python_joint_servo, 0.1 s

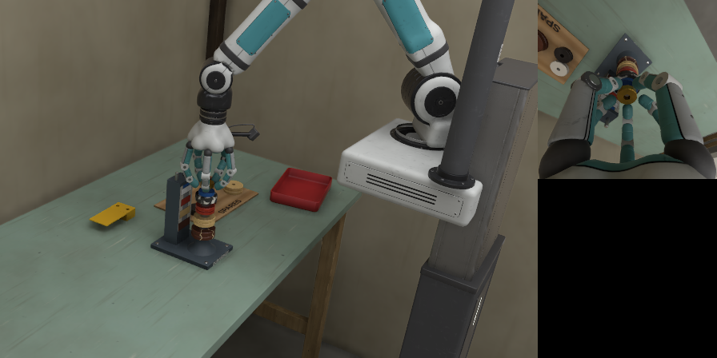R joints -33 28 115 0 36 -50, 458 262 193, 0 0 -100, 11 99 0, 37, tips 0 -26 147, 25 -9 146, 16 21 146, -16 22 147, -25 -8 146. Torso joints 788. Camera -269 1315 789, 43 -80 -41, -85 -52 12
arm.servo_j([-0.583, 0.495, 2.010, -0.009, 0.634, -0.868])
arm.gripper.move(0.037)
arm.move_thumb(0.000, -0.026, 0.147)
arm.move_index(0.025, -0.009, 0.146)
arm.move_middle(0.016, 0.021, 0.146)
arm.move_ring(-0.016, 0.022, 0.147)
arm.move_little(-0.025, -0.008, 0.146)
torso.move(0.788)

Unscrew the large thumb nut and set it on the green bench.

arm.servo_j([-0.578, 0.493, 2.012, -0.001, 0.630, -0.426])
arm.move_thumb(0.000, -0.026, 0.146)
arm.move_middle(0.016, 0.022, 0.146)
arm.move_ring(-0.015, 0.022, 0.147)
